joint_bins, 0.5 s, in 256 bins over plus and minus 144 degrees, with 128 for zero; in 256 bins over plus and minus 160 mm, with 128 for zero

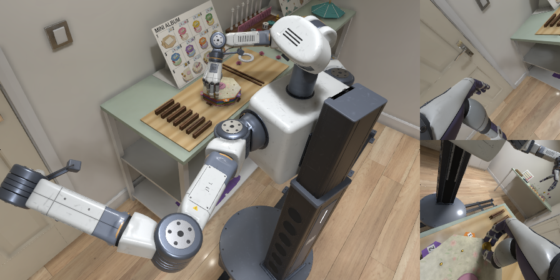R joints 89 27 -94 82 126 -79 -82, 501 -44 70, 0 0 -100, -67 74 0, 13, tips 15 32 124, 25 60 125, 5 60 124, -10 43 56, -22 42 51. L joints 84 124 -68 86 114 -77 -37, 229 703 223, 0 0 -100, -100 0 0, 96, tips 15 12 123, 21 -106 124, 4 -106 125, -13 -107 122, -28 -104 102. Torso joints 577. Base. Camera -374 631 925, 55 -41 -72, -58 -81 1

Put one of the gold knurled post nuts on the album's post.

137 138 117 147 113 159 176 0 128 128 128 128 128 128 128 128 128 128 128 128 128 128 128 128 128 128 128 128 128 128 255 128 128 128 128 128 128 128 128 128 128 128 128 128 128 128 128 128 128 128
